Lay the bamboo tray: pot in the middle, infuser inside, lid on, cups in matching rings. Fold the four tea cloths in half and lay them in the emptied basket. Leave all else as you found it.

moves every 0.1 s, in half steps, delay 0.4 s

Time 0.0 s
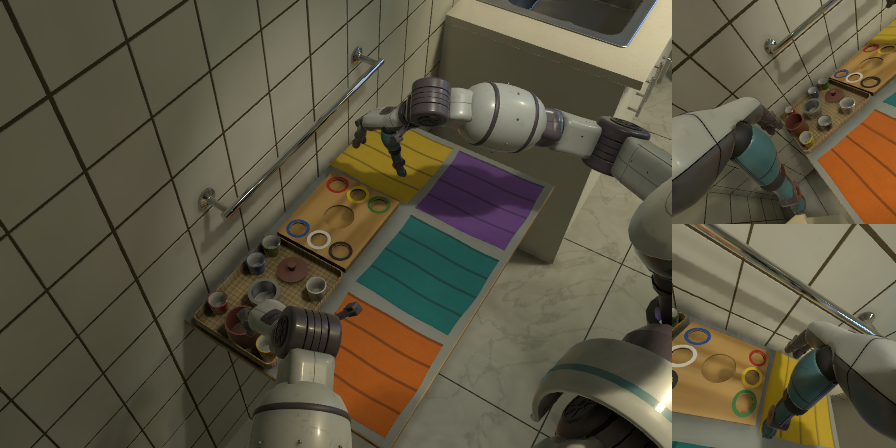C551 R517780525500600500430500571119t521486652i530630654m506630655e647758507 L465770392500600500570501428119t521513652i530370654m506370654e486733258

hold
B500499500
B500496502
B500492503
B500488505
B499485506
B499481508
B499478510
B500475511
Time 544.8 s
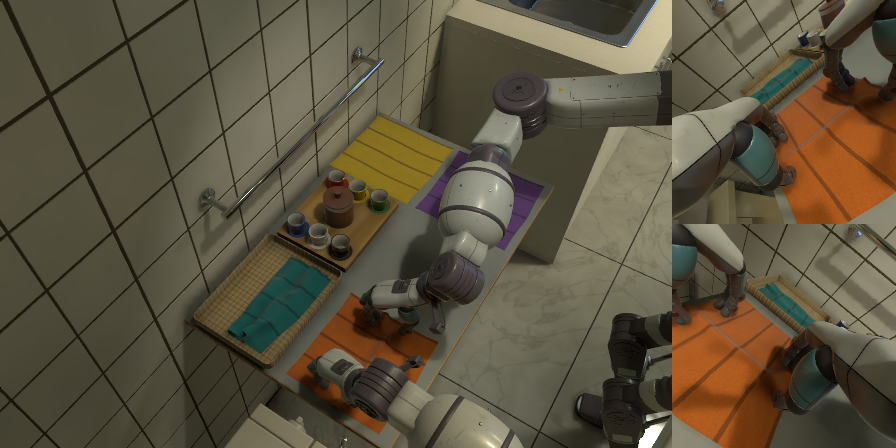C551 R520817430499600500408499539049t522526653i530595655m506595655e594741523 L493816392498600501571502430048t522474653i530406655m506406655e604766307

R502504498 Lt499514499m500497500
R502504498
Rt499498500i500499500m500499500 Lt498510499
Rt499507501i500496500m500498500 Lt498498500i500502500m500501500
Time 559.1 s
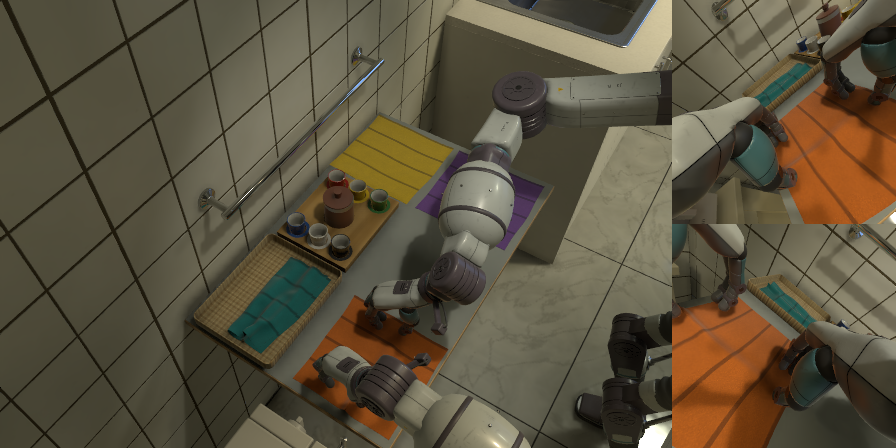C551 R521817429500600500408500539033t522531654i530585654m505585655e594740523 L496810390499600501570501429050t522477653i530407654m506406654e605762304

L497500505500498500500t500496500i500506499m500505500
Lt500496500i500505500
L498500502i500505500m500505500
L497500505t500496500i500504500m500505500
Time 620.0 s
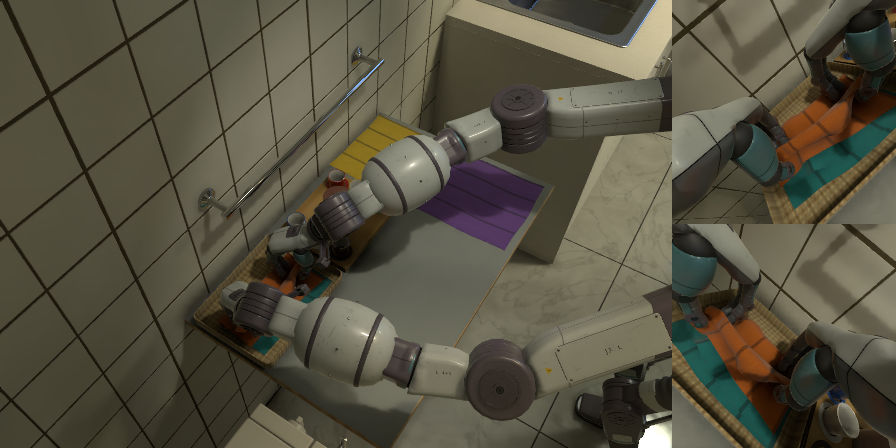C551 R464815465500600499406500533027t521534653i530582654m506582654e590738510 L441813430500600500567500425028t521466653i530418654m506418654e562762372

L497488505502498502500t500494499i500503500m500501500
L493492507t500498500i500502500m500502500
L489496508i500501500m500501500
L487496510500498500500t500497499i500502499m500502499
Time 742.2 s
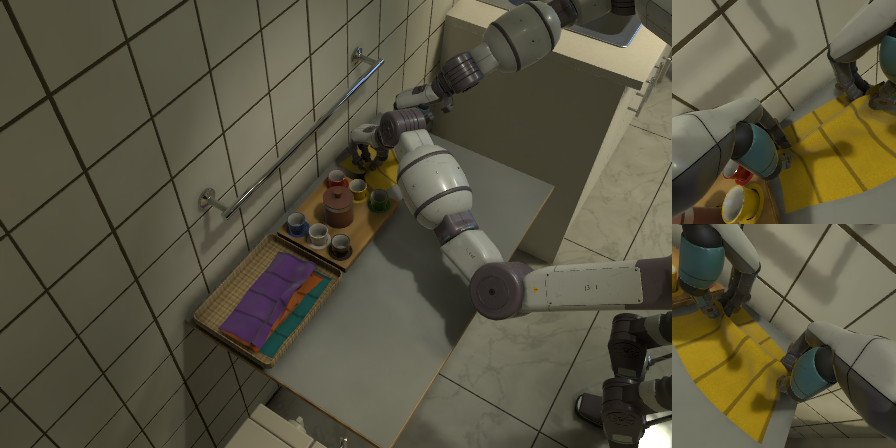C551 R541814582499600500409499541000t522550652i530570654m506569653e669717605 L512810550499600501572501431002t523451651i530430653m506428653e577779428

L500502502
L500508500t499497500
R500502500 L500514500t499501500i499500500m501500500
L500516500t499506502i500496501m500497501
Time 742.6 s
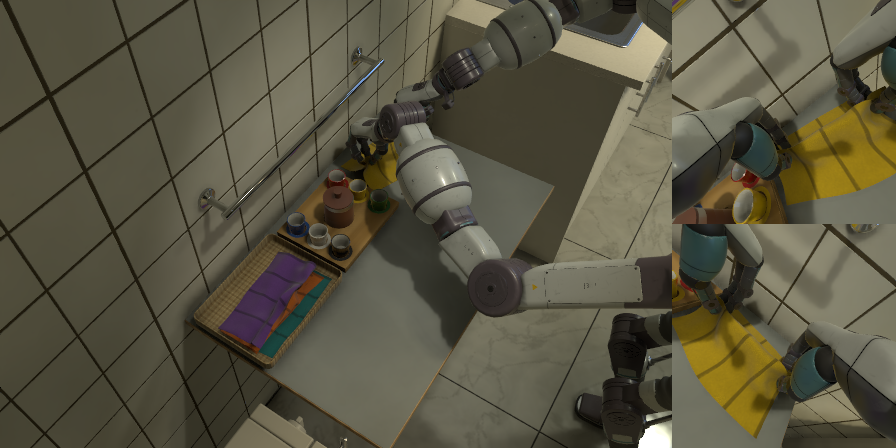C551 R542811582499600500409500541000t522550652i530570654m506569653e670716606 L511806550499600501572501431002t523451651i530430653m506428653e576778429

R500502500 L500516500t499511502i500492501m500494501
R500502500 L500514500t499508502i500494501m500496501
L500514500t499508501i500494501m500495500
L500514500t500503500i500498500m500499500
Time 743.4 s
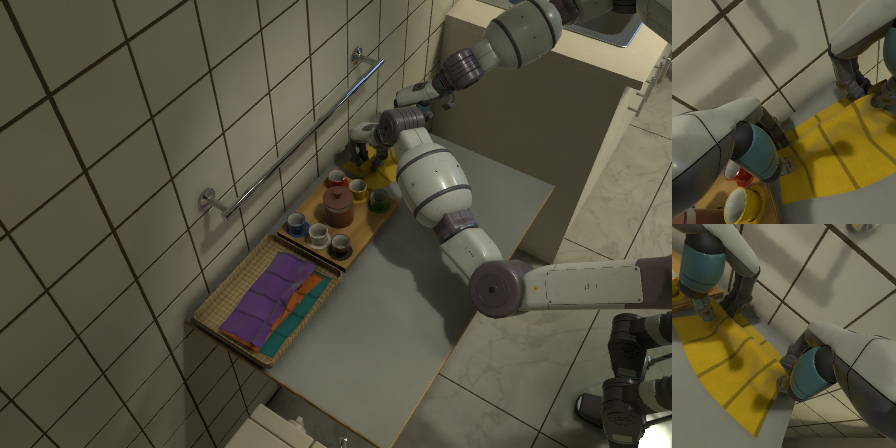C551 R542812582499600500409500541000t522551652i530569654m506569653e670716605 L511811550500600501572501431018t521461653i530422654m506422654e577779429

L500512500t500504500m500496500
L500508500
hold
hold
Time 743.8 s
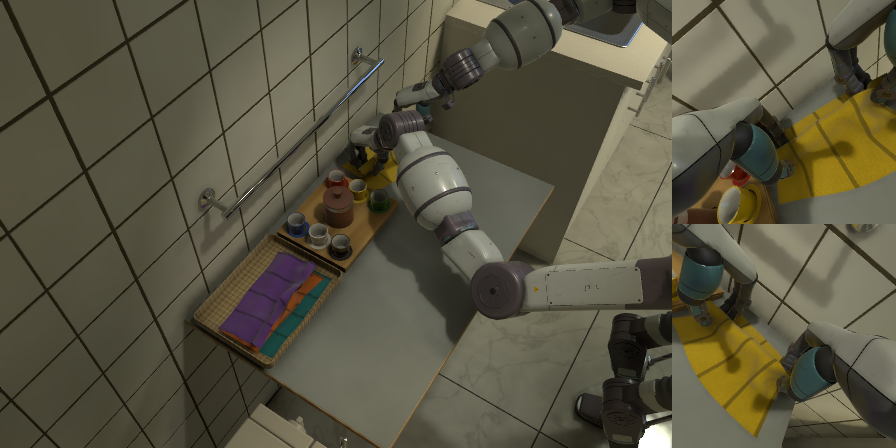C551 R542812582499600500409500541000t522551652i530569654m506569653e670716605 L511813550500600501572501431025t521464653i530419654m506419654e578780429

hold
Lt500498500i500501500m500502500
Lt500497500i500501500m500501500
Lt501493499i500503500m500501500
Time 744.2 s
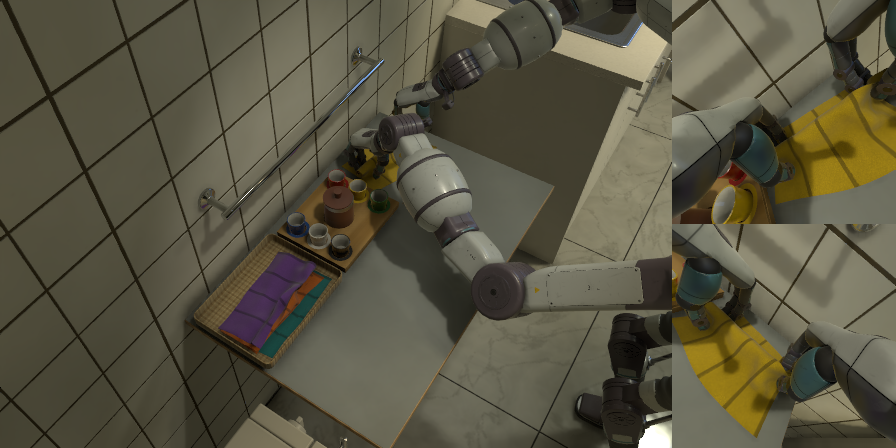C551 R542812582499600500409500541000t522551652i530569654m506569653e670716605 L511815550499600501572501431032t521468653i530416654m506415654e578781429

Lt500499500i500502500m500501500
Lt500498500
Lt500495499i500503499m500503499
Lt501491498i500505499m500504499
Lt501490498i500506499m500504499
hold
Lt500495499i500503499m500503500
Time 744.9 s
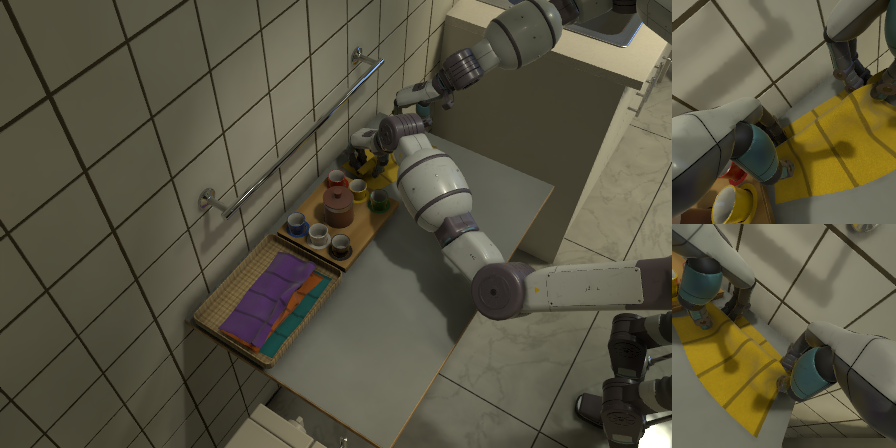C551 R542812582499600500409500541000t522551652i530569654m506569653e670716605 L511815550499600501572501431026t522464653i530418654m506417654e578781429

L498502502i500503499m500503500
Lt500497499
Li500502500m500502500
Lt500497500i500502500
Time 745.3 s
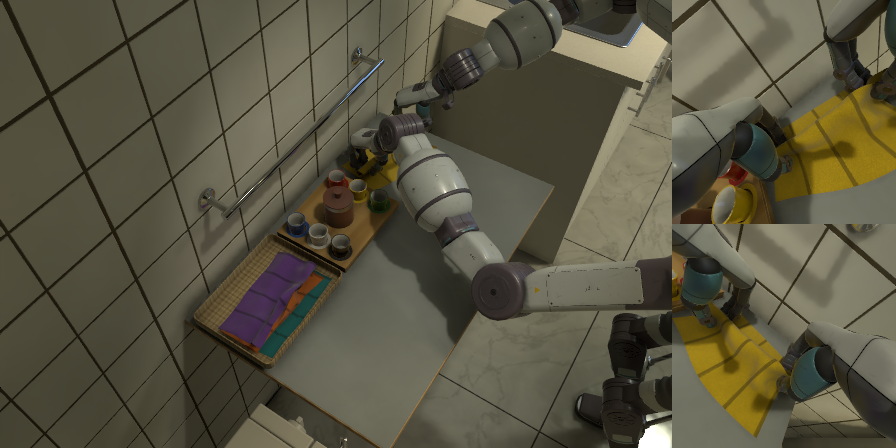C551 R542812582499600500409500541000t522551652i530569654m506569653e670716605 L511815550499600501572501431011t523455651i530424653m506421653e578781429

Lt500498500
Lt500498500i500502500m500502500
Lt500498500i500502500
Li500503500m500502500
Lt500497499m500502499
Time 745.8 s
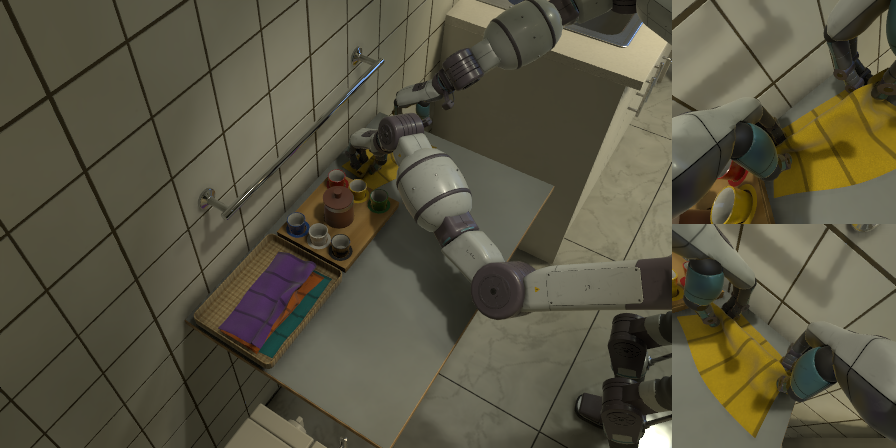C551 R542812582499600500409500541000t522551652i530569654m506569653e670716605 L511816550499600501572501431004t523451651i530427653m506425653e578781429

Li500503499m500502499
Lt500496499
Lm500502500
hold
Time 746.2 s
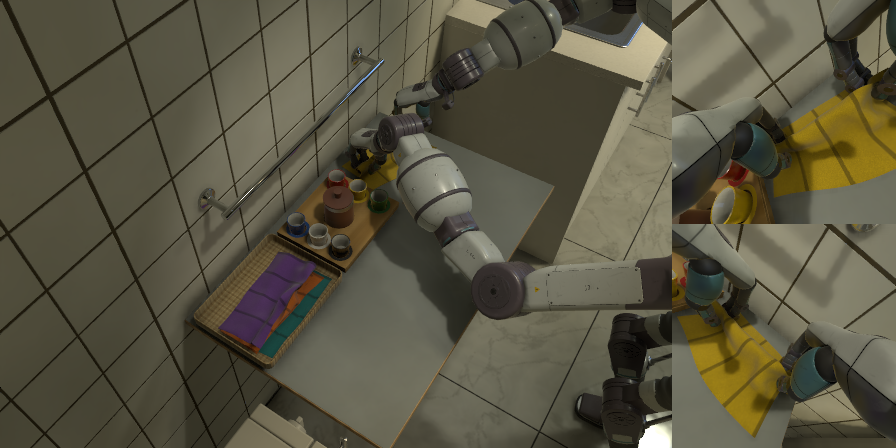C551 R542812582499600500409500541000t522551652i530569654m506569653e670716605 L511816550499600501572501431001t523450651i530429653m506427653e578781429

hold
Li500503500
hold
Li500504499m500502500
Lt500496499
R500496500t501507498 L500494500t500495499i500504499
R500488498 L502486498
R502474498m500499499 L505472495m500502499
R504462497502498500500 L509460495t500494498i500505498e489490492
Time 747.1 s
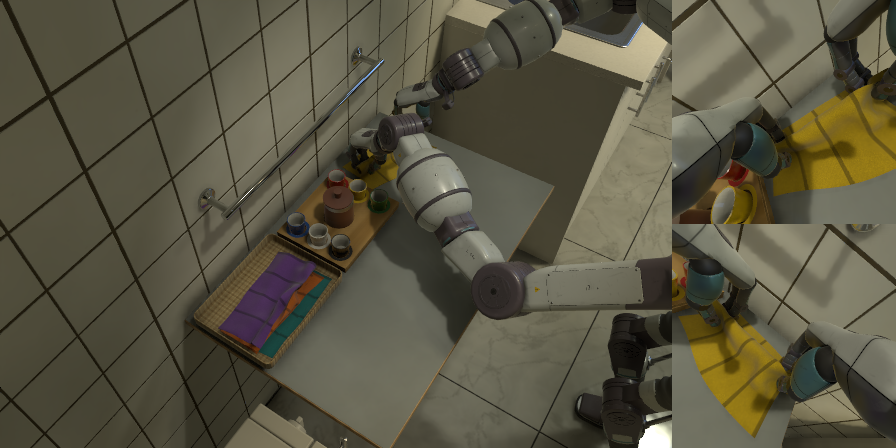C551 R542812582499600500409500541000t522551652i530569654m506569653e670716605 L511815550499600501572501431000t523449651i530430653m506429653e578781429

R509450495502498502500e515474506 L515444490500500502500m500503499e486488486
R513440492m500499500 L520434485501500504500e487492482
R518432487503498504500 L527428480503502504500e490498475
R526432482503498506500 L537430474505502503500e492502471
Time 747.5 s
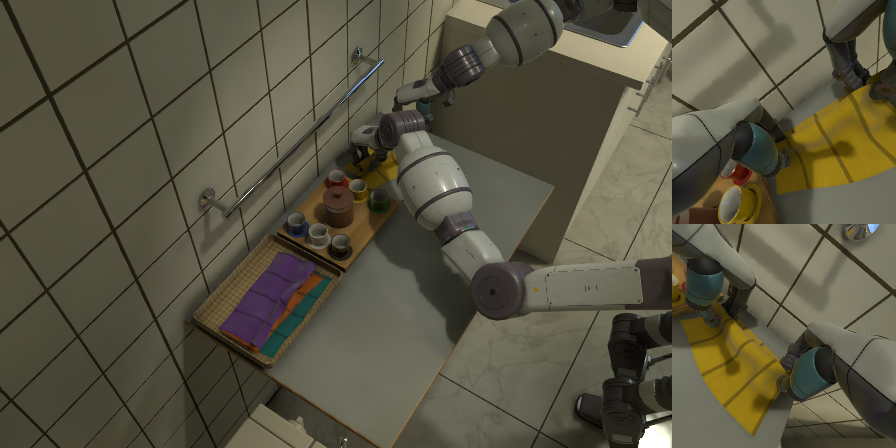C551 R542808582499600500409499541000t522551652i530570654m506569653e670715606 L512811550499600501572501431000t523449651i530430654m506430653e578780428

R537442474503498506500 L545440465504502501500
R545454465501498504500 L552452458502502502500
R552470456 L557468451
R555482451500500500500 L561482446
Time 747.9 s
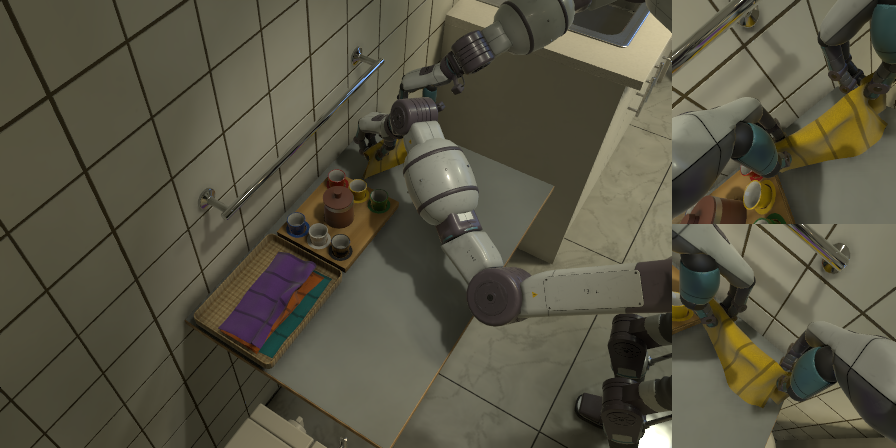C551 R545795580497600502408496539000t522551652i530570654m506568653e675710607 L517797546496600503572505430000t522449651i530430653m506431653e575779424

R557490445 L560490443
R557494445e527496504 L560494441
R549494438 L551494436e506518445
R536494430 L540496429
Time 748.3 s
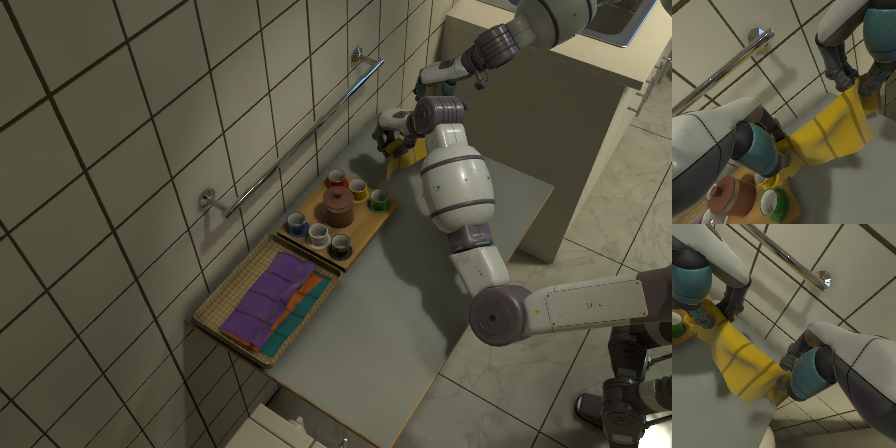C551 R555786572493600503408493539000t522551652i530570654m506568653e685708609 L529788537494600505571508430000t522449651i530430653m506431653e575782415

R515496423 L517494423
R490500421 L492500418
R470500422 L470500420
R462500423e412492481 L460502423
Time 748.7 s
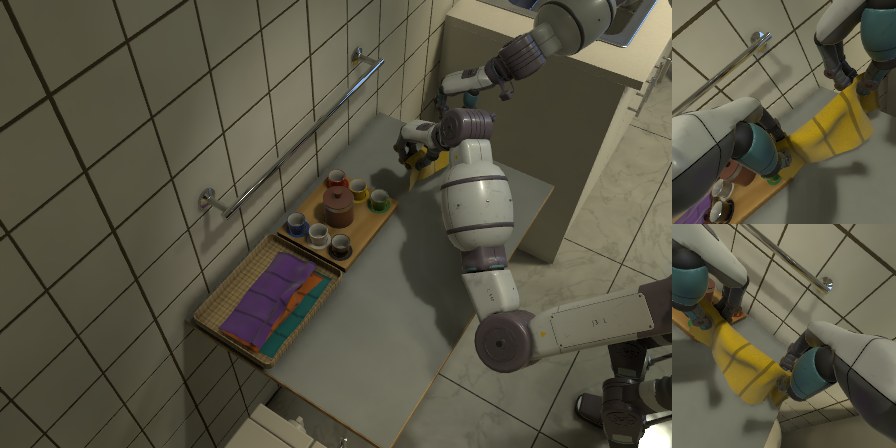C551 R567784560493600503408492539000t522551652i530570654m506568653e690707610 L541786524494600505571508430000t522449651i530430653m506431653e578788404

R460500423 L461500425
R460498423 L461498425e500488429
R461498425 L461498425e500486429
R459498425 L459498425
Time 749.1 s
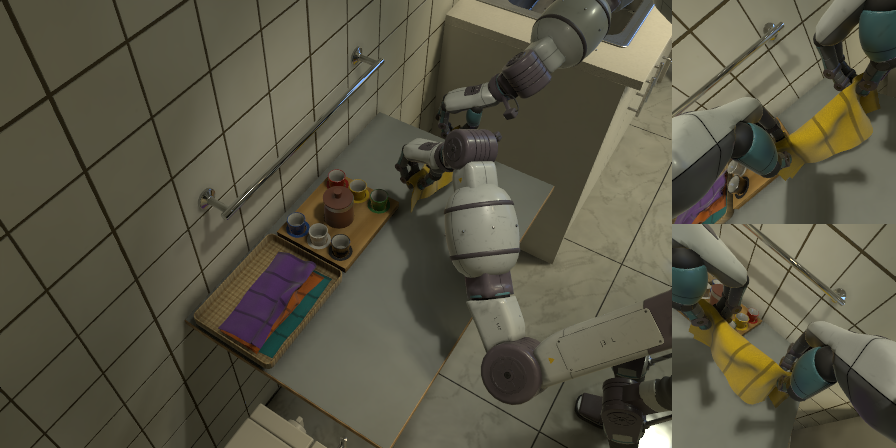C551 R564783543494600503408493539000t522551652i530570654m506568653e679708608 L539785507494600505571507430000t522449651i530430653m506431653e579790389

R457500426 L457500426
R455498428 L455498428
R455500430e421498455 L455500428
R453500428500498502500e424496455 L453500430
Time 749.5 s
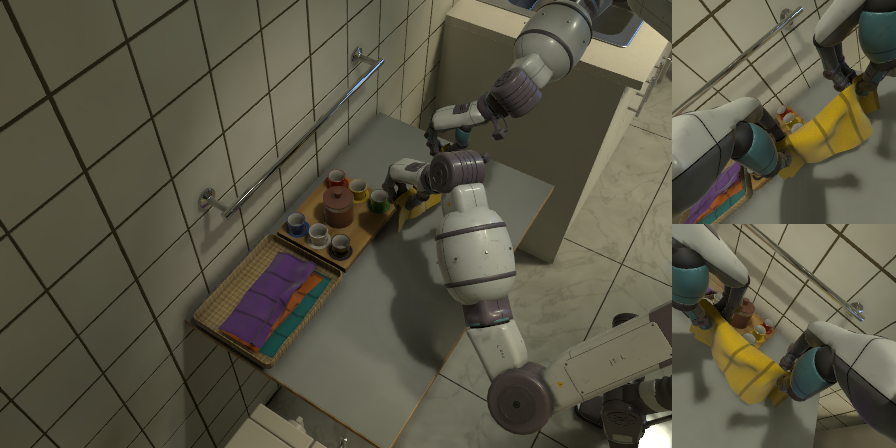C551 R556783526494600503408494539000t522551652i530570654m506568653e660706602 L530785491495600505571507430000t522449651i530430653m506431653e579788374

R451498430 L451500430
R453500430 L451502430
R453498430 L451498430
R453500430500498500500 L453500430
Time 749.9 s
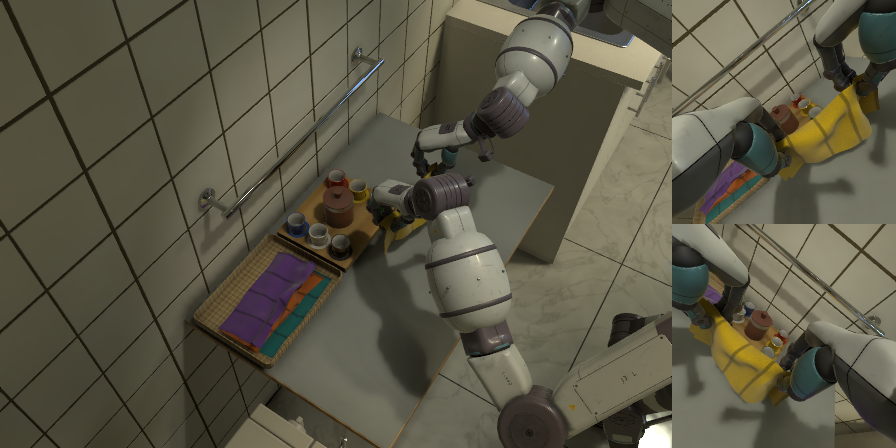C551 R546783511494600503408494539000t522551652i530570654m506568653e643707593 L521785475495600505571507430000t522449651i530430653m506431653e580785361

R451500430 L453500428
R451498430 L453500430500502500500
R453498430 L451498430
R453500430 L451500430
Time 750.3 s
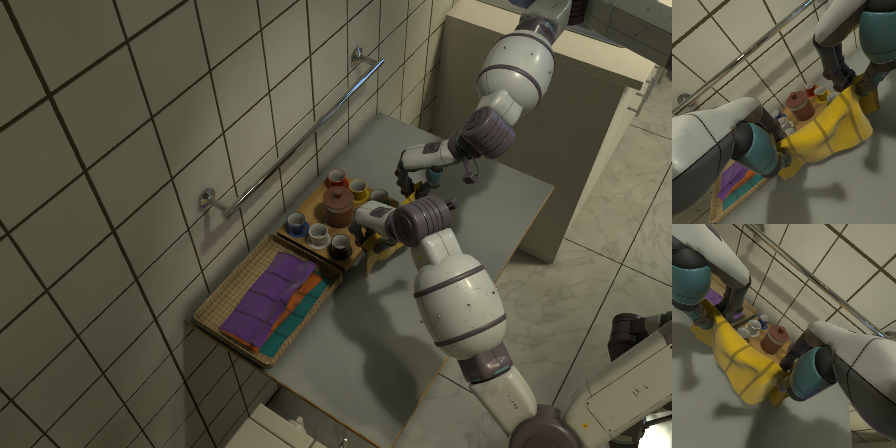C551 R536783495494600503408493538000t522551652i530570654m506568653e627707582 L510785460495600505571507430000t522449651i530430653m506431653e581782350

R453500430e448500433 L451500430
R451500430500498502500e452498432 L451500430
R451498430 L451498430
R453500430 L453500430
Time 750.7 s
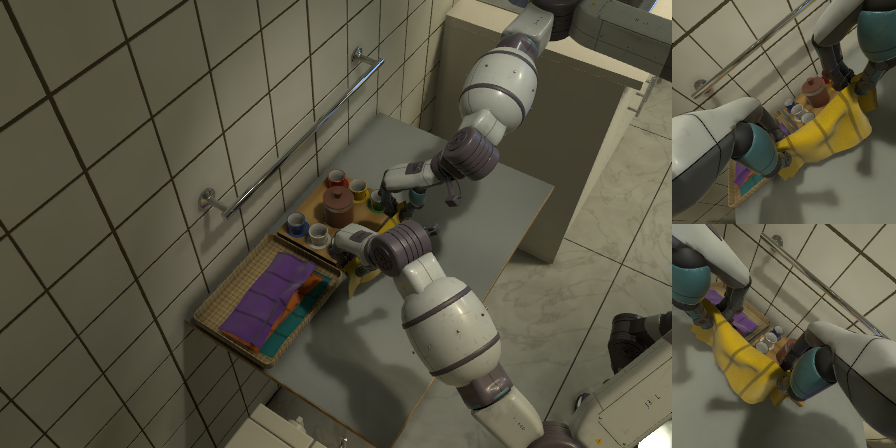C551 R526783480494600503407494537000t522551652i530570654m506568653e614708569 L500785445495600505570507429000t522449651i530430653m506431653e583778341

R452500432 L452500432
R448500435 L448500435
R443500442500498502500 L443500442500500502500
R441500454 L438498453
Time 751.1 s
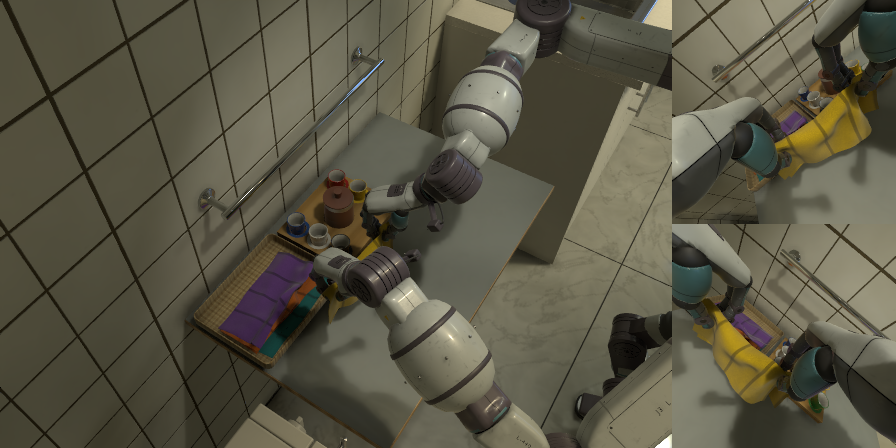C551 R516783465494600503407494537000t522551652i530570654m506568653e603709554 L490784429495600505570506429000t522449651i530430653m506431653e585773334

R443500468 L443500470502500502500
R451500481499498504500 L451500481
R462500491 L464500489500500502500
R475498498501500504500 L477500495
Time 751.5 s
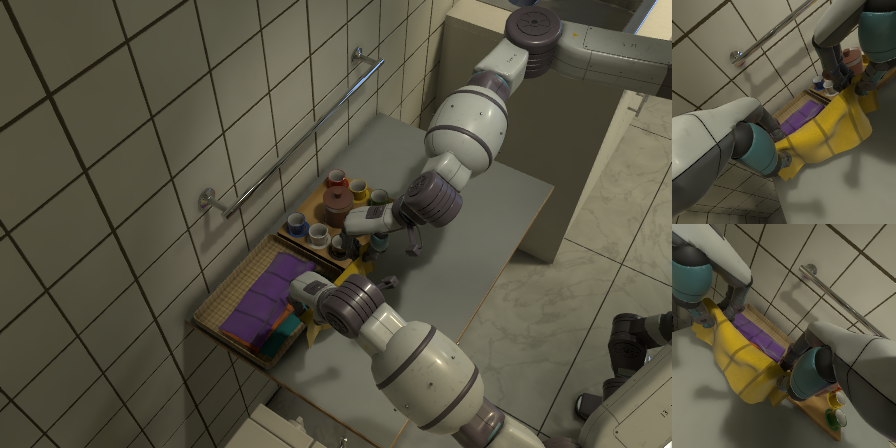C551 R504783451494600503407493536000t522551652i530570654m506568653e595710538 L478784416495600505570507429000t522449651i530430653m506431653e584770331

R488498500 L488500500
hold
hold
hold
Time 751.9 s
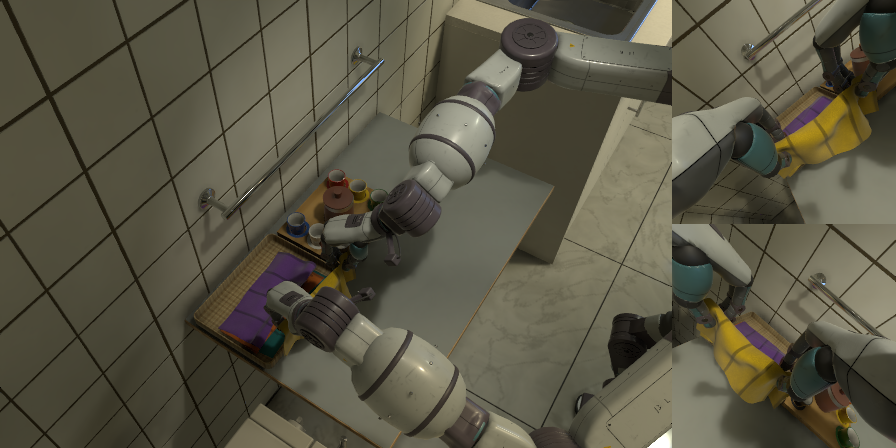C551 R494783447493600503407492535000t522551652i530570654m506568653e592711529 L469785412495600506570508429000t522449651i530430653m506431653e581768334

hold
hold
hold
hold
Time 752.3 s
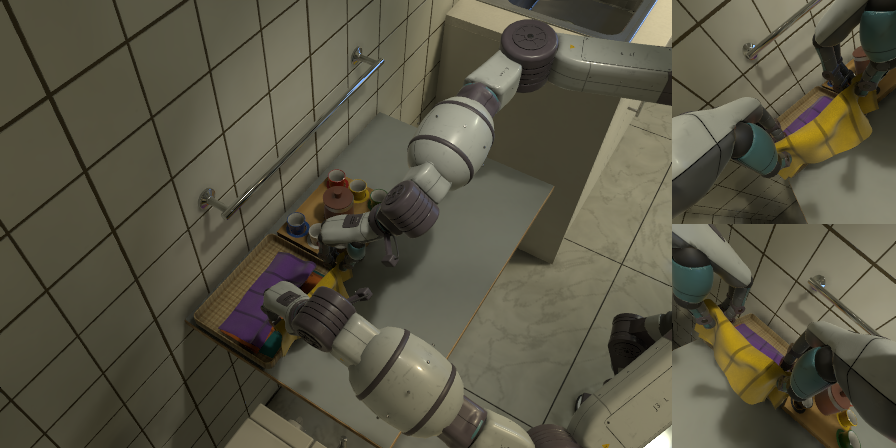C551 R493783447492600503407491535000t522551652i530570654m506568653e592711528 L468784412494600506570508429000t522449651i530430653m506431653e580768335

R498500500
R496504503 L496504501
R493506505 L492508503
R487512510 L487512508
R484514513498500498500 L483516511
R482516515 L482518513498500500500
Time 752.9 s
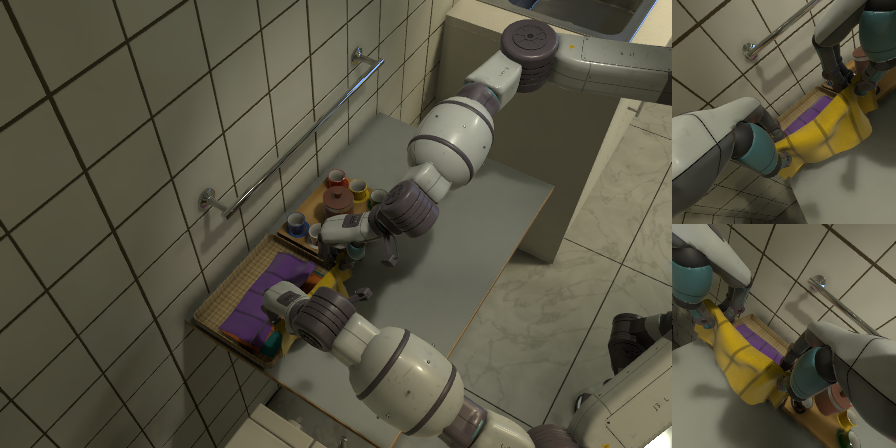C551 R493783447492600503407491535000t522551652i530570654m506568653e592711528 L468784412494600506570508429000t522449651i530430653m506431653e580768335

R480516517 L482520513
R482518517 L482518513498500498500
R480518515500500498500 L481518511
R478516515498500498500 L482516513
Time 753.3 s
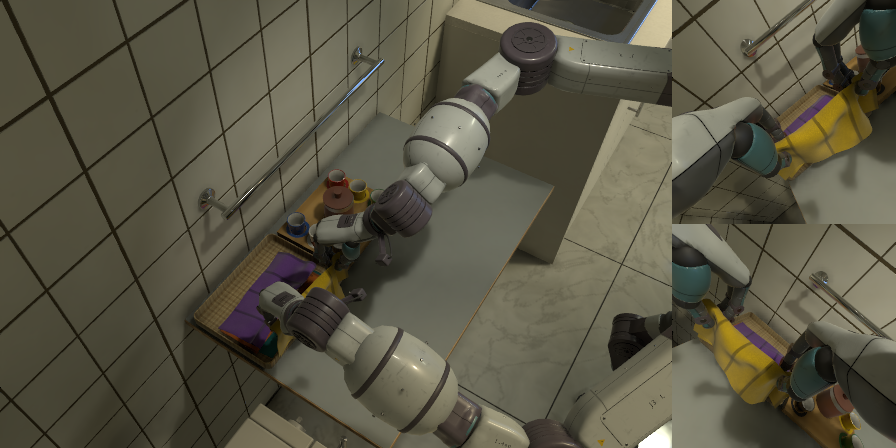C551 R490785449493600503407493535000t522551652i530570654m506568653e592713528 L465787413494600506570508429000t522449651i530430653m506431653e579768337

R478516515 L482516515498500500500
R478514515500500500500 L482514513
R480514515500500498500 L482514513
R480516515 L482516513498500498500
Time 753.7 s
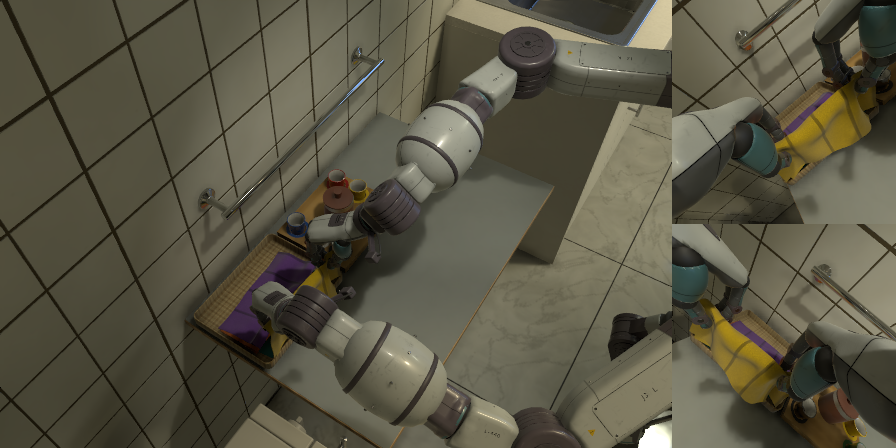C551 R486789453494600502407494535000t522551652i530570654m506568653e591715527 L461791416495600505570507429000t522449651i530430653m506431653e576768342

R478516515 L482514513
R478516515500500500500 L480512513
R478516515500500498500 L482514513
R478514513 L482512513498500500500
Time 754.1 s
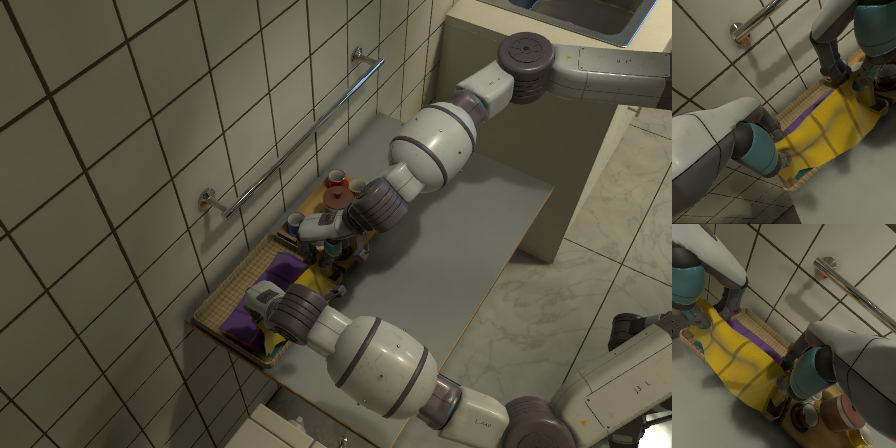C551 R481792456495600502407495536000t522551652i530570654m506568653e591717526 L457795419496600504570506428000t522449651i530430653m506431653e574768347

R478512515498500500500 L482512513498500498500
R478514515 L482512515
R478514517500500498500e498528488 L482512513
R480516515500500498500e500538488 L480510513498500500500
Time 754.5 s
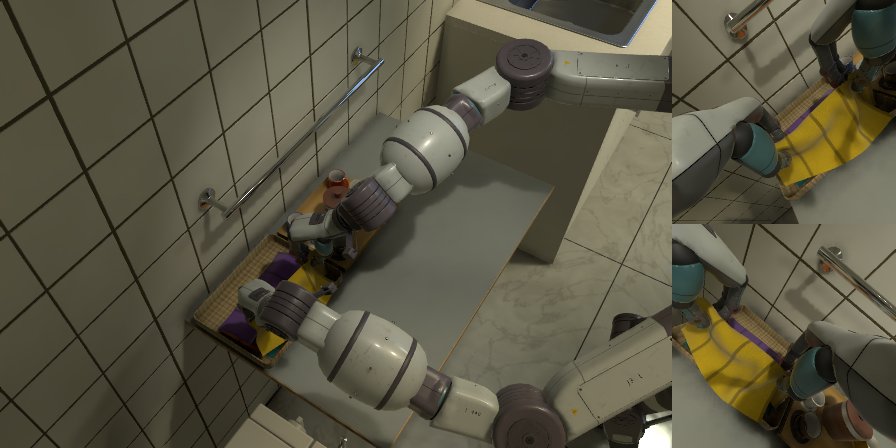C551 R476796459497600501407496535000t522551652i530570654m506568653e591720524 L453798422497600503570504428000t522449651i530430653m506431653e571768353

R480518515e500530488 L482512513
R478514515500500500500e498516484 L480510513498500500500
R478514515 L482512513
R478516515500500500500 L482512515
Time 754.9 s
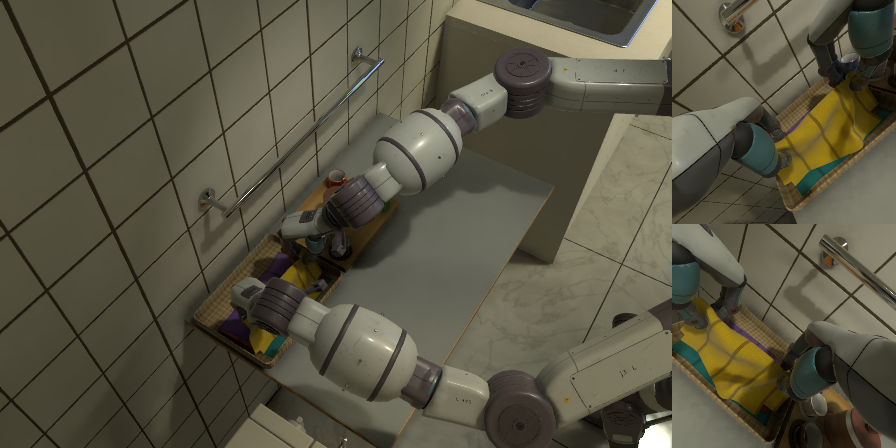C551 R472799462498600501406498535000t522551652i530570654m506568653e590723521 L448800424498600502570503428000t522449651i530430653m506431653e568766358

R478514515 L480510513498500500500
R480514513500500500500 L480510513498500498500
R482514513 L484512513
R484512513 L485508508
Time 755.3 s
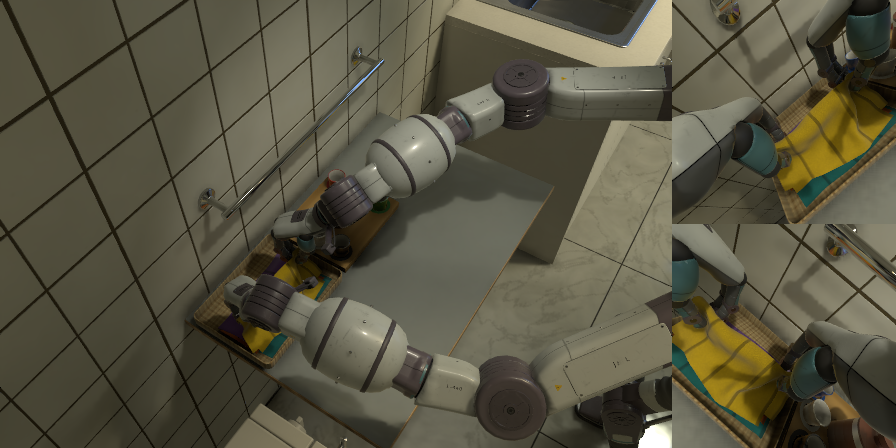C551 R467802466499600500407499536000t522551652i530570654m506568653e590728518 L444803427499600501570502428000t522449651i530430653m506431653e565765364

R487508508500500500500 L489506508
R491504505 L493504505
R495502505 L494502503
hold
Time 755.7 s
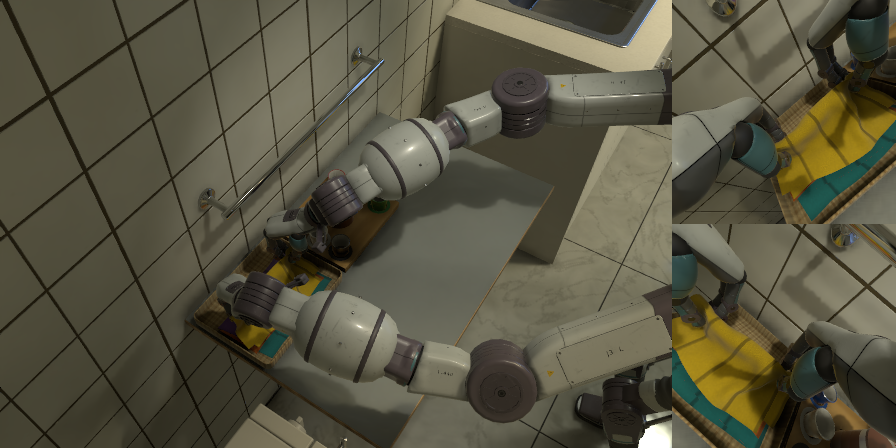C551 R463805469500600500406500535000t522551652i530570654m506568653e589730513 L440805430500600500570500428000t522449651i530430653m506431653e562762371

hold
hold
R498504502 L500502500
R497508505 L498506502
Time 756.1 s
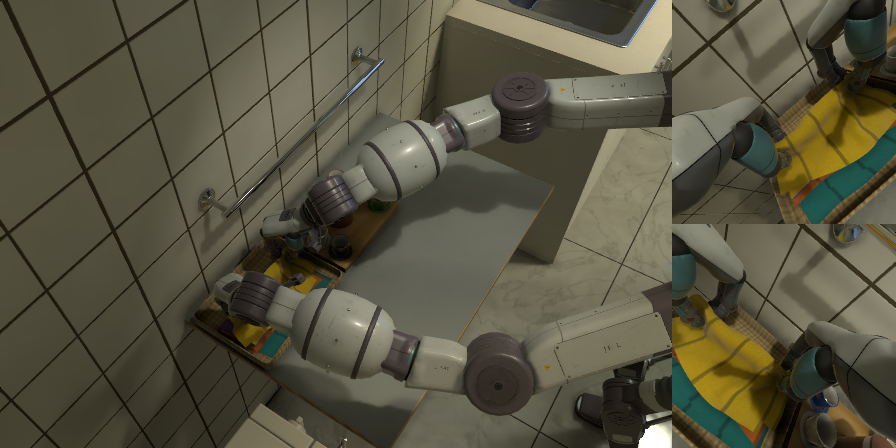C551 R461806470500600500406500535000t522551652i530570654m506568653e589731510 L439806431499600500570500428000t522449651i530430653m506431653e561761374

R497512507 L499508504
R497512507 L499506506500500498500i499505499m500501500
R497510507t500503499i500496499m500501500 L499506506t500498499i499503499m500499500
R497508505t500498501i500499500m500503501 L497504507t499504501i500500501m500497501
R495506505t499490501i500505500m500507501 L497504505t499511502i500494501m500493501
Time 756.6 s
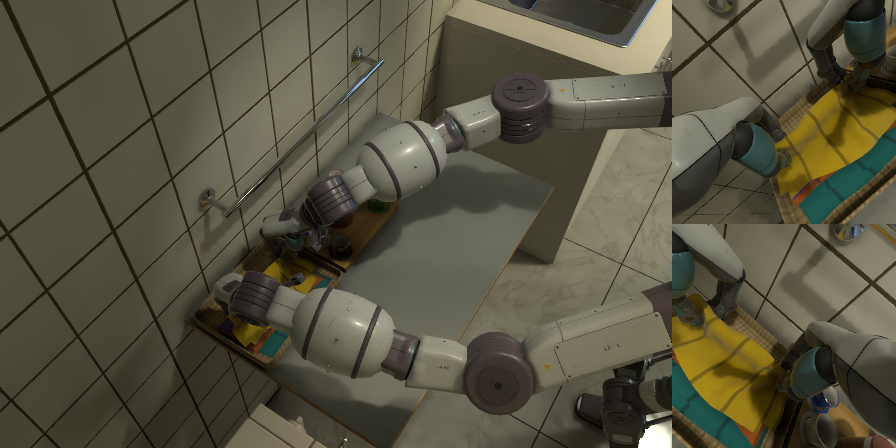C551 R461807470500600500407500536000t522551652i530570654m506568653e589731510 L439806431499600500570501428000t522449651i530430653m506431653e561761374

R493504505t499493501i500503500m500503501 L496500503t499508502i500496501m500497501
R493504505t500491501i500506501m500505501 L494500503t500509501i500494500m500495500
R493504505t500497500i500502500m500501500 L495500505t500502500i500499500m500499500
R493502505t500495500i500505500m500505500 L495500505t500504500i500496500m500496500
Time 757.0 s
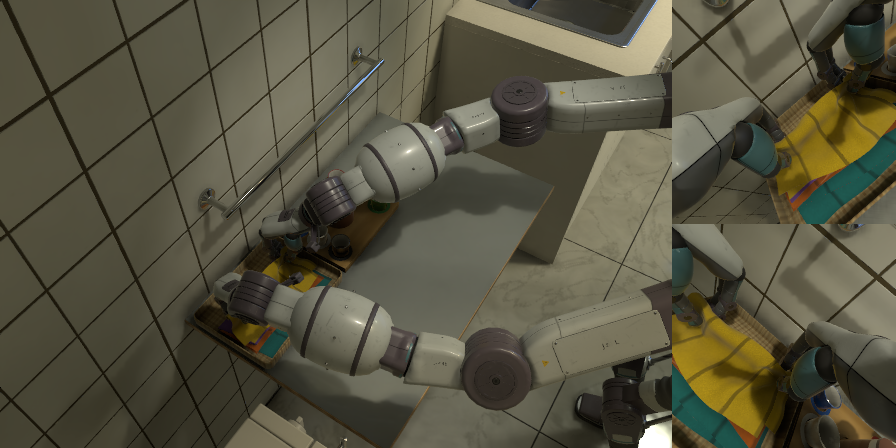C551 R460809472500600500407500536000t522550652i530570654m506569653e589733509 L438808432500600500570500428000t522450652i529430654m506430654e560760376

R493500507t500499500i500501500m500501500 L494500503t500501500i500499500m500499500
R492500503t500496500i500504500m500504500 L495498505t500505500i500496500m500496500
R494500503t500498500i500502500m500502500 L495500505t500502500i500499500m500499500
R494500503t500495500i500505500m500505500 L495500505t500505500i500496500m500496500
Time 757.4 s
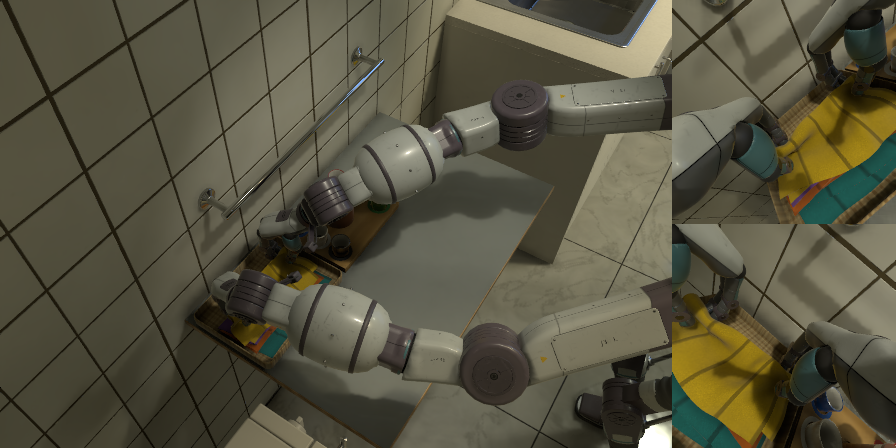C551 R458810472500600500406500535013t521541653i530575655m506575655e589733507 L437808433500600500570500428015t521460653i530424654m506424654e560759378

R495500505t500495500i500505500m500505500 L494500503t500501500i500499500m500499500
R495500505 L493500505t500504500i500495500m500495500
Rt500499500i500501500m500501500 L493500505t500501500i500499500m500498500
R496500503t500498500i500502500m500502500 L493500505t500504500i500496500m500495500
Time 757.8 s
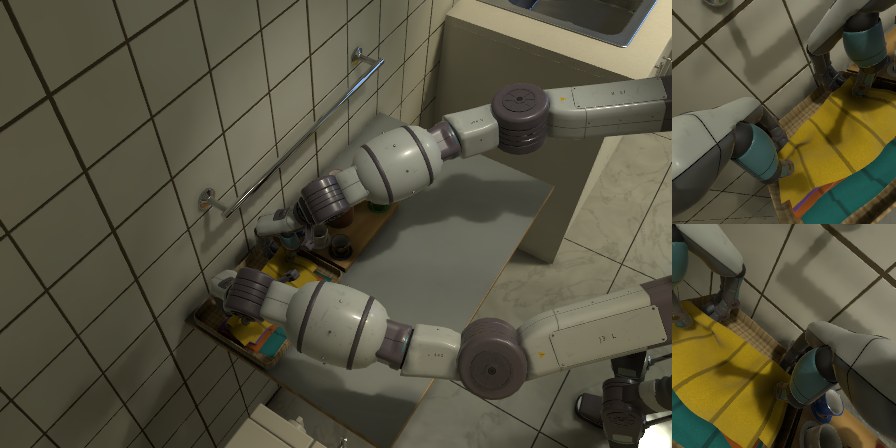C551 R457810473500600500406500535020t521538653i530578654m506578654e589733504 L436808434500600500570500428022t521463653i530421654m506421654e559758380

L493498505t500502500i500499500m500499500
R498498500 L493500505t500505500i500496500m500496500
R500496498t500498500i500502500m500502500 L493498505t500501500i500499500m500499500
R500492498 L493494505t501504500i500496500m500496500
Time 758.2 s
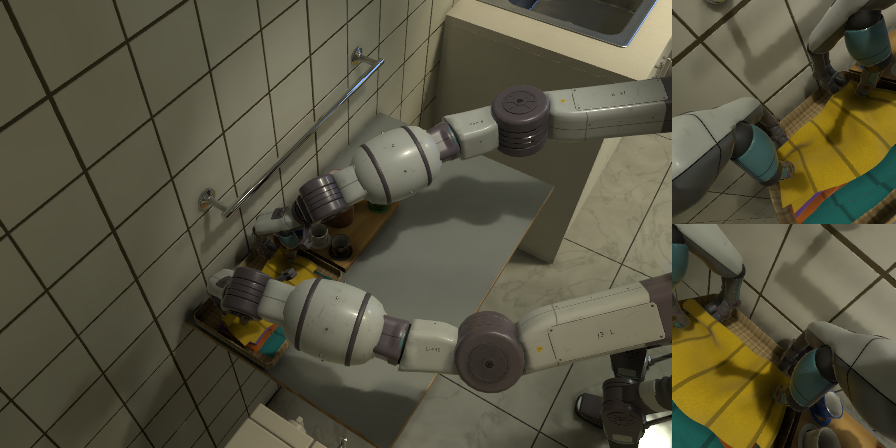C551 R456810474500600500407500536029t521533653i530583654m506583654e589734503 L435808435500600500570500428028t521466653i530417654m506417654e558756382

R500488500t501498500 L494490503t501501500i500499500m500499500
R500484500 L496486503t500505500i500495500m500496500
R500480500 L498484500t500507500i500493500m500494500
R502478500 L500480500t500510500i500490500m500491500
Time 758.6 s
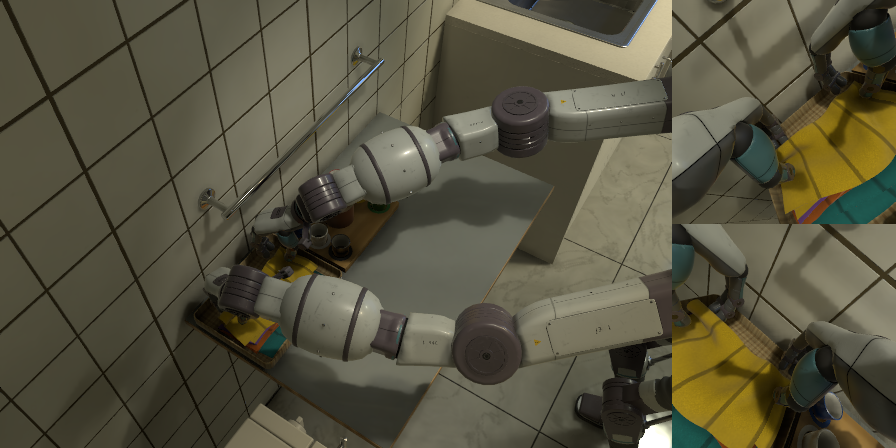C551 R455810474499600500407499535033t521532653i530585654m506585654e588733502 L433808436500600500570500428035t521470653i530415655m506414654e557754385

R502476500 L500476498m500493500
R502476500 L500474500
R502474500 L502474500
R502478500 L502480498
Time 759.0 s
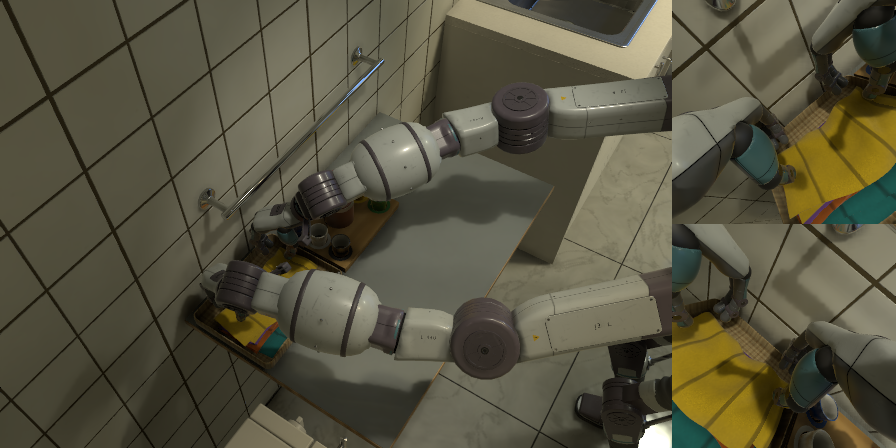C551 R455806474499600500407499535035t522530653i530586654m505586654e588732504 L432805437500600500570500428044t521474653i530410655m506410654e556752386

R502482500 L502484498
R502490498 L500488502
R500494500 L500492500
hold
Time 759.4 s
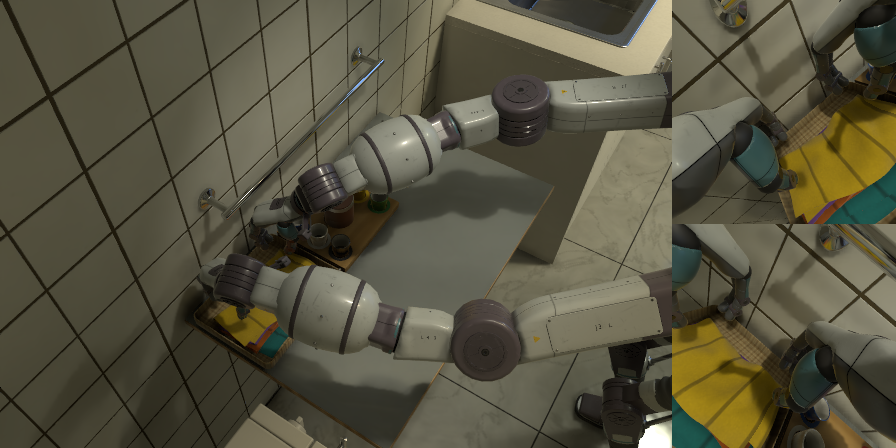C551 R456801474499600500406499535036t522530653i530586654m505586654e588729507 L432800437500600500570500428058t521481653i530403655m506403654e556751385

L500500500
hold
hold
R500502498t500502500i500499500m500498500
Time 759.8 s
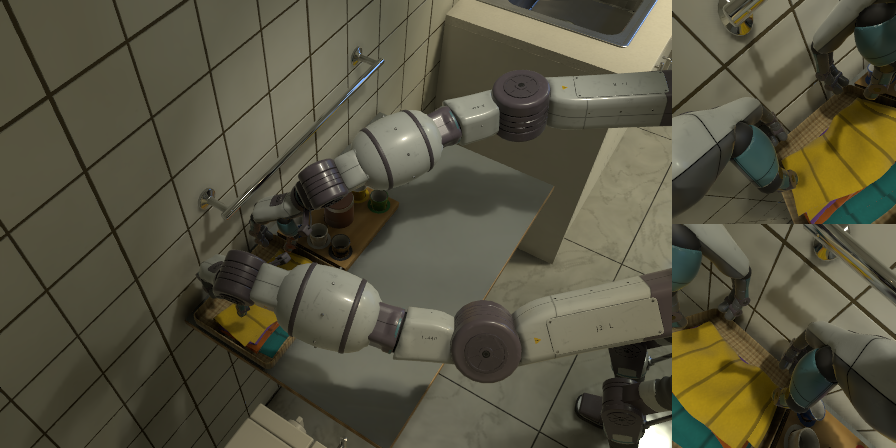C551 R456799474499600500407499535036t522530653i530586654m505586654e588727508 L432797436500600500570500428058t521481653i530403655m506403654e556751384

R497502496500498502500t500505500i500496500m500496500
R497504494501496504500m500495500
R499508492501496506500t500504500i500496500m500495500
R499510490503494508500t500503500i500496500m500495500
R496510486503492510500t500503500i500496500m500495500
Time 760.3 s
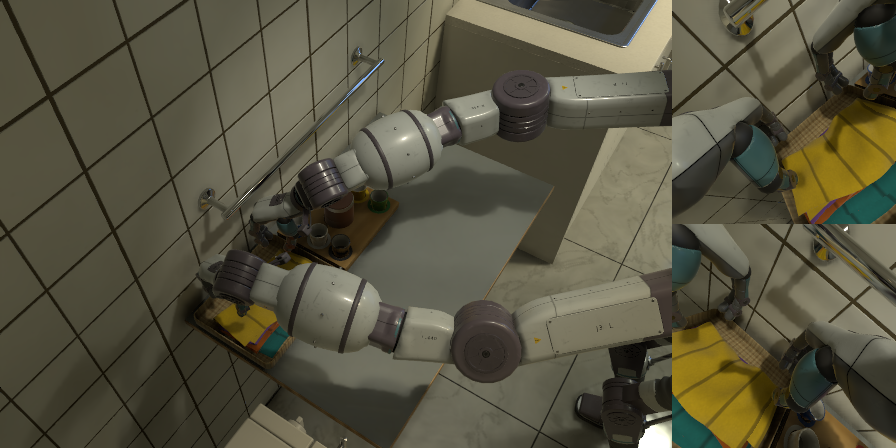C551 R456799474499600500406499535034t522531653i530585654m506585654e588727508 L433797436500600500570500428058t521481653i530403655m506403654e556750384

R494510487503492510500t499503500i500496500m500496500
R496512484503492510500t499504500i500496500m500495500
R496512486501492510500t500504500i500496500m500496500
R496512486501492510500t500504500i500496500m500495500
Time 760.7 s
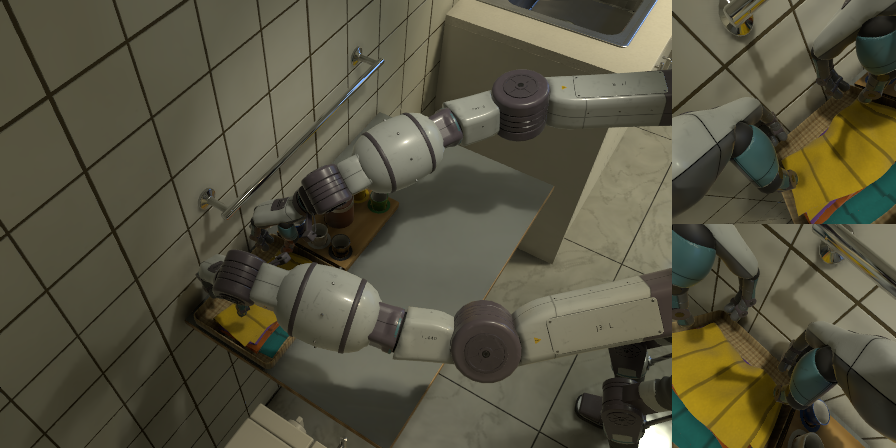C551 R455800472495600501405495532024t522535653i530581654m506579654e588728509 L433797436500600500570500428058t521481653i530403655m506403654e556750384

R497510490501492508500t500504500i500496500m500496500
R497508492501494508500t500504500i500495500
R497506494503496506500t500504500
R499506494501496504500t500501500i500499500m500499500
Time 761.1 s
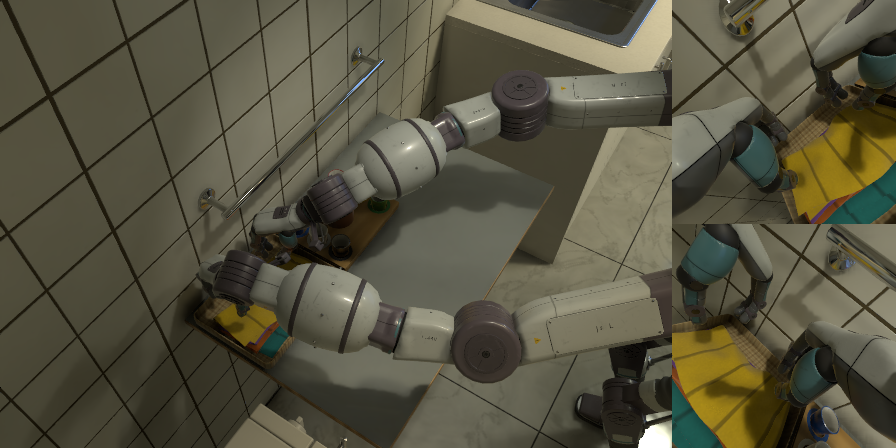C551 R454803469487599503404487526014t521540653i530575654m506573654e589730511 L432797436500600500570500428058t521481653i530403655m506403654e556750384

R498508498500498502500t500505499i499497499m500498499
R497514505t500502500i500499500m501500500
R494518503t500503499i500498499m500499499
R493518505t500499501i500501501m500501501
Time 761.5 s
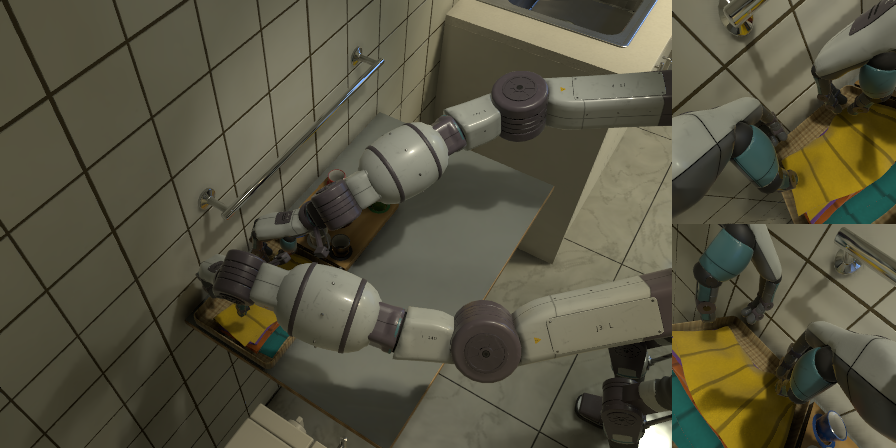C551 R453804468483598504404482522006t522544653i530570655m506570654e589731512 L433797436500600500570500428058t521481653i530403655m506403654e556750384

R493514507
R495510509
R493508509
R493508509
